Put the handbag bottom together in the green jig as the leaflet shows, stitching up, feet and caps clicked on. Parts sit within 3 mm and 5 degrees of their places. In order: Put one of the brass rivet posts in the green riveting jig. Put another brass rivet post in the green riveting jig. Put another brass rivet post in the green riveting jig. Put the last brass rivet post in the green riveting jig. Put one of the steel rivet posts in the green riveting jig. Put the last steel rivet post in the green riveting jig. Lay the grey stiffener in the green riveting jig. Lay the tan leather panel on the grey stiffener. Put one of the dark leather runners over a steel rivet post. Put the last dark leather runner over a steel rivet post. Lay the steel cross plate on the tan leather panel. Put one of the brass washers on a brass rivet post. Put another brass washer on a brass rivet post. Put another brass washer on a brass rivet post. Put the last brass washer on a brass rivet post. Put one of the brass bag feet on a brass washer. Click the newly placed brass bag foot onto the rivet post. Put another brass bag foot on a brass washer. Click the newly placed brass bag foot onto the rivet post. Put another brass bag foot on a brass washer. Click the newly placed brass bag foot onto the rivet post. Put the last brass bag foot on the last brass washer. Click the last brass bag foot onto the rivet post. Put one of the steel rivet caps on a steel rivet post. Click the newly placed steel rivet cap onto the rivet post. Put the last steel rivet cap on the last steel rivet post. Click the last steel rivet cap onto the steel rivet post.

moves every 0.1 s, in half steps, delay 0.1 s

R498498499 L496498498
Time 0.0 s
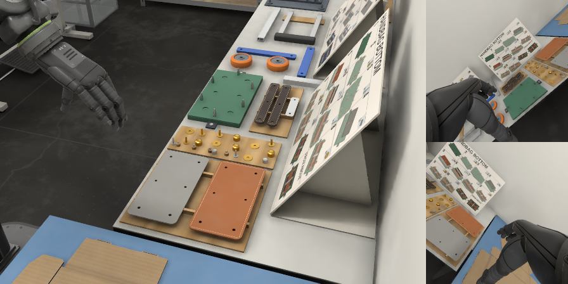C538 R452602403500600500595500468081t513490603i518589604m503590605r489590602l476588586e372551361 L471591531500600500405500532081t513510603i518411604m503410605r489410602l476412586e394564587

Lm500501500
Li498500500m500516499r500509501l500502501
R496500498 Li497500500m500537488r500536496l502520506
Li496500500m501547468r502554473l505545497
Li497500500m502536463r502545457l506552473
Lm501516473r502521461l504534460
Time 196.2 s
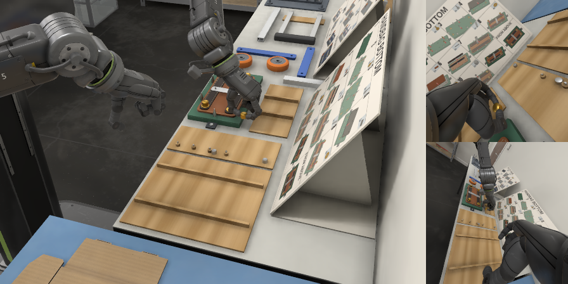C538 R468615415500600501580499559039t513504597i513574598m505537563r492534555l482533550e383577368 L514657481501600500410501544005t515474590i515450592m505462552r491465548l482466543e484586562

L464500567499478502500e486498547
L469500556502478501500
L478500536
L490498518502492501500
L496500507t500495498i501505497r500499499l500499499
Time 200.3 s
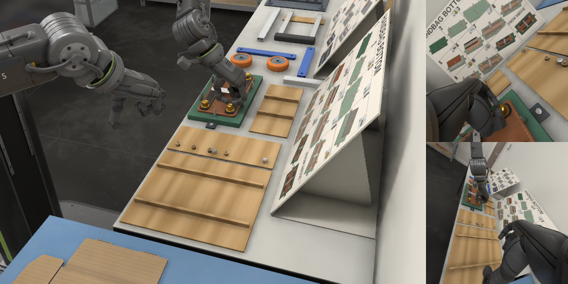C538 R468615415500600501580499559039t513504597i513574598m505537563r492534555l482533550e383577368 L508657491500600500405500532000t515471591i515452592m505464562r492466555l482467550e481586570

Lt500499500i500501500l500501500
Lt500498499i500503499l500500499
L499504502t500494497i501505497m500500498r500500498l500500498
L499508502t500499501i500499501m500500501r500501500l500499500
L499512502t500501501m500500501r500500501l500500501
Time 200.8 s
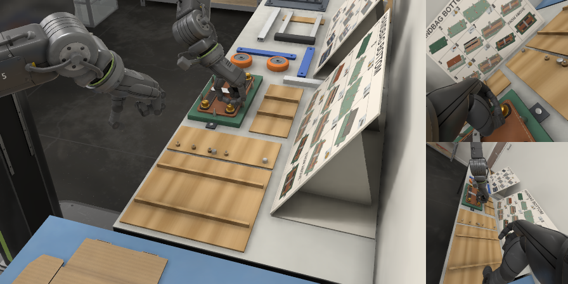C538 R468615415500600501580499559039t513504597i513574598m505537563r492534555l482533550e383577368 L508657491500600500405500532000t515466589i516456590m505464561r492466554l482467549e481586570

L499514502r500500501
L499516502i499497501
L499518502i499497502
L499518502t500502502i499496502
Lt500503502i499497502
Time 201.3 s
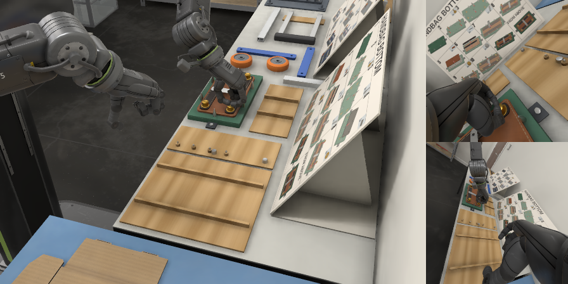C538 R467614415500600501580499559039t513504597i513574598m505537563r492534555l482533550e383577369 L508658491500600500405500532000t515467588i516455589m505464563r492466555l482467550e481587570

Lt500499501i500500501m500500499r500500499l501500499
Lt501496500i501504500m500500497r500500497l501500498
Lt501492498i501507498
Lt501491497i501508497m500500497l501500498
Lm500500497r500500498l500500498
Lt502493498i501506498r500500498
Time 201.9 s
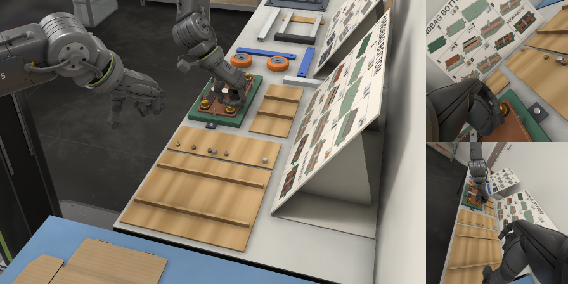C538 R468615415500600501580499559039t513504597i513574598m505537563r492534555l482533550e383577369 L508658491500600500405500532000t514466587i517457588m506464559r492466553l483467548e481587570

L498506504t501494498i499504499m500500497r500500498l500500498
L498494504t501495499i499503500r500500498
L502484496m500500497r500500498l500499498e501484494
L507480483t501496499r500500498
L516480458t501497499i500502499m500500499l500500499
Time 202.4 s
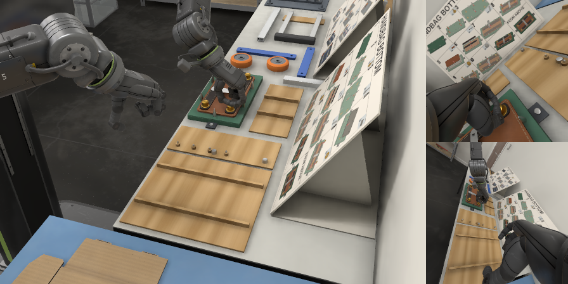C538 R468615415500600501580500559039t513504597i513574598m505537563r492534555l482533550e383578368 L508657491500600500405500532000t514465589i517457589m506463555r492466550l482466545e482585569

L527486430t500503501i499496501m500500503r500500502l500500501
L535494405t500510502i498489502m500500505r500500504l500500503
L541498390t500512503i498487502m500499506l500501503e520506388
L545498383t500510502m500500505r500500502l500500502e514508382
L544498381t500505500r500500502l500500501e506510380
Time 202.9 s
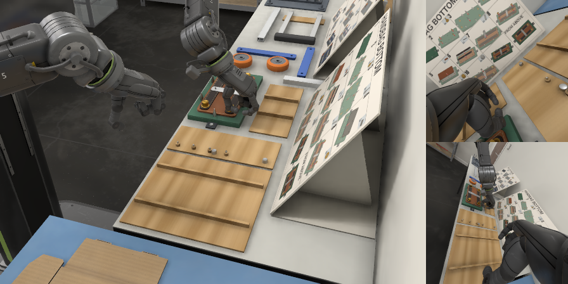C538 R468615415500600501580500559039t513504597i513574598m505537563r492534555l482533550e383577369 L515656474499600501405499532008t514475591i515446592m506463560r492466553l482467547e486585550

L542500384l500500501
L542504389r500500502l500500501
L535512407l500500501
L526518432l501500502
L515520460
